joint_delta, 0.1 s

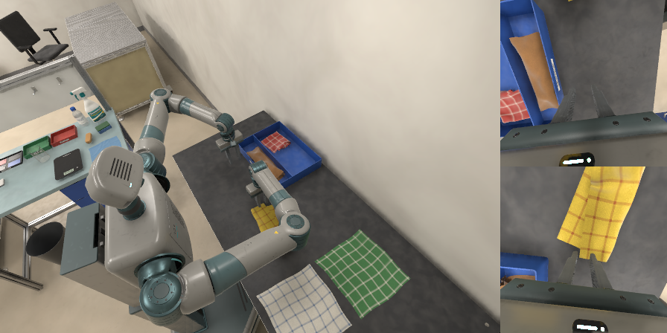R joints 76 -6 -98 87 79 -83 -5, 473 174 30, -4 -1 -100, -98 -17 4, 30. L joints 98 79 -109 128 84 -80 -30, 427 423 130, 0 0 -100, -98 -18 0, 39. Torso joints 751. Base. Camera 320 -497 1150, 12 63 -77, 93 -35 -13

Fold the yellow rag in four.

R495498497495496504498500 B500500500
